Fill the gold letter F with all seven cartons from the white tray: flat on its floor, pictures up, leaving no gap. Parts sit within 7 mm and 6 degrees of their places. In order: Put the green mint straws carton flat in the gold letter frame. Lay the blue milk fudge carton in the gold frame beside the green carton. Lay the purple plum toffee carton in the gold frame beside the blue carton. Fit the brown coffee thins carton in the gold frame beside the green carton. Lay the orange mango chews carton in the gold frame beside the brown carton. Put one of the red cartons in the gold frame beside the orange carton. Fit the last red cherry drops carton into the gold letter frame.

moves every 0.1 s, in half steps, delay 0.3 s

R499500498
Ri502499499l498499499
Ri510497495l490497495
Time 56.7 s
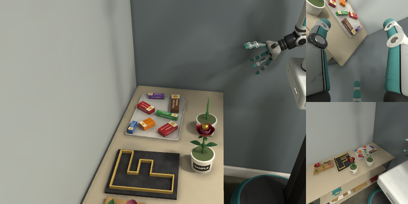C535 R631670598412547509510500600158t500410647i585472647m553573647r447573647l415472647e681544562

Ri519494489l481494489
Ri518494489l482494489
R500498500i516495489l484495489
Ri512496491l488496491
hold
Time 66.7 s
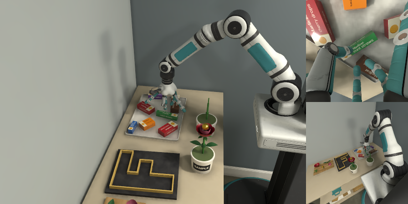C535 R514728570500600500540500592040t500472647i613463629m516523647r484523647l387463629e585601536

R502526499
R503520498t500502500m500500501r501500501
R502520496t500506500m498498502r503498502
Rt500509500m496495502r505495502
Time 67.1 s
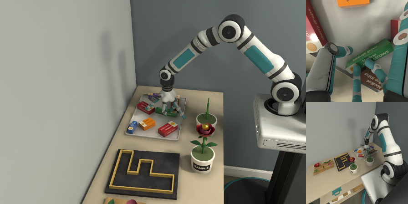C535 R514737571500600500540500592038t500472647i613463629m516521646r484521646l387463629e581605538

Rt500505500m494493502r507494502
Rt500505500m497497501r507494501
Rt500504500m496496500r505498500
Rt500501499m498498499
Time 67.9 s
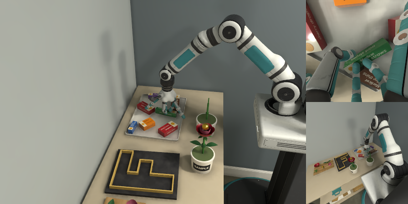C535 R513737571500600502540498592023t500482647i613463629m513518647r487514646l387463629e581605538

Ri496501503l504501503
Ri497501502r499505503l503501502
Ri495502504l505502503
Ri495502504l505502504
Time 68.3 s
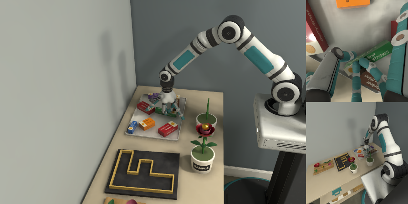C535 R513739570500600501540499592008t500485645i608465634m508508642r492507642l392465634e581606538

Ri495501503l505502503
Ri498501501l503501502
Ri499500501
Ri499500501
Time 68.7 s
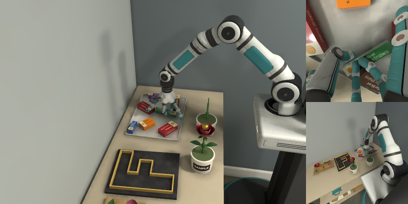C535 R513739570500600501540500592007t500486645i603467638m508506641r492506641l398467637e580606538

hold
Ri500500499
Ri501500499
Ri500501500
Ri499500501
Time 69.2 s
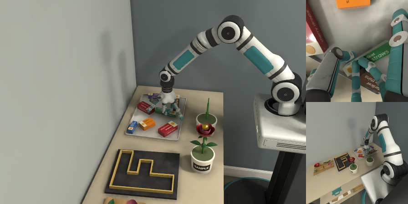C535 R513739570500600501540500592007t500486645i600467640m508506641r492506641l400468639e581606538

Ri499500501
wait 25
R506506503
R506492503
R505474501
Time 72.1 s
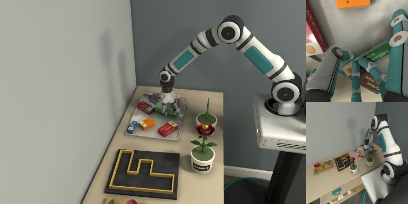C535 R513739570500600501540500592007t500486645i599468640m508506641r492506641l400468639e581606538

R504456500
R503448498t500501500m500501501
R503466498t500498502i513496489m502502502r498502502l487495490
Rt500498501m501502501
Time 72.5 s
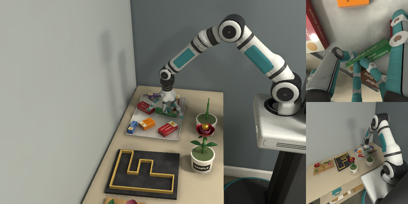C535 R514735571500600500540500592013t500486645i599468640m509512644r492511644l400468639e582605538

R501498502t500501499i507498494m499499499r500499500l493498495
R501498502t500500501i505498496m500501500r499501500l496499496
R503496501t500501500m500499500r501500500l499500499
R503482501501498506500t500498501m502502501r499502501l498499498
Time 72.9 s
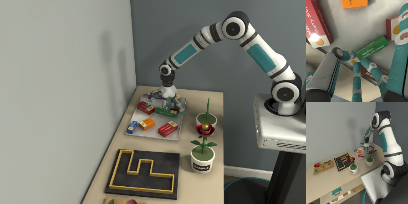C535 R514730570500600500540500592016t500484646i609464632m510513646r490513646l390464631e585601537

R503466501505498513500t500494500m504505501r497505501
R500442504508498514500t500490501m505507501r495507501l499500499
R497426511507498512500
R489432529502498503500t500495500
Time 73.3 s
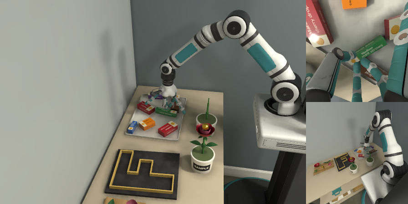C535 R514727570497600501539500592017t500484646i613463629m510514646r490514646l388464630e586600536

R485452546497498495500
R485490538493500488500
R493518520493500483500
R500520507496500489500
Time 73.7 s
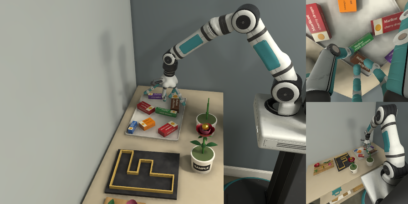C535 R512713575491600504538499593033t500475647i613463629m514520647r486520647l387464629e593593534

R501506502498500497500
hold
hold
R503526501
